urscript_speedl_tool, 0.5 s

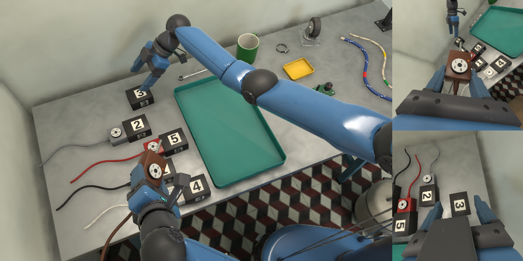R -191 911 691, -60 75 -28, -42 0 91, 77. L -107 707 261, -24 59 77, 67 67 -31, 55. Camera 1033, 0 88 48, 100 0 0

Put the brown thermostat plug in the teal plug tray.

speedl(in_tool([0.055, -0.001, -0.062, 0.00, 0.00, 0.00]), a=5) # right
rq_move(47) # right
speedl(in_tool([0.000, 0.000, 0.000, 0.00, 0.00, 0.00]), a=5) # left
rq_move(134) # left
